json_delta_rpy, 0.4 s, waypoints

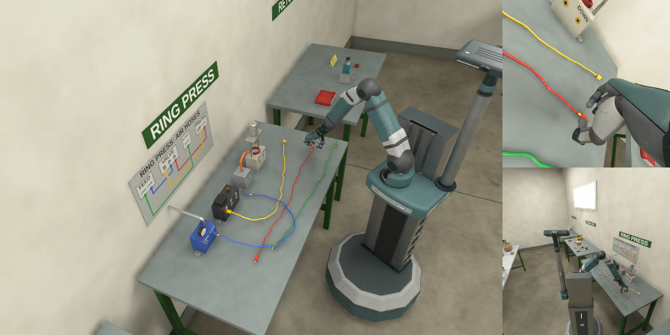R 38 -511 67, -24 6 -97, 28 -95 -13, 15, tips 17 26 106, 17 68 108, 7 44 75. Base. Camera 1258 542 1473, -42 -58 -70, -77 64 -7

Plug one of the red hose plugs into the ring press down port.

{"arm": {"position": {"x": -33.8, "y": -48.4, "z": -32.5}, "rotation": {"roll": -7.0, "pitch": 14.9, "yaw": 15.6}, "grip": 0.16, "thumb": {"thumb_x": 0.0, "thumb_y": 0.1, "thumb_z": 0.0}, "index": {"index_x": -0.1, "index_y": -0.2, "index_z": -0.1}, "middle": {"middle_x": 0.0, "middle_y": 0.0, "middle_z": 0.1}}}
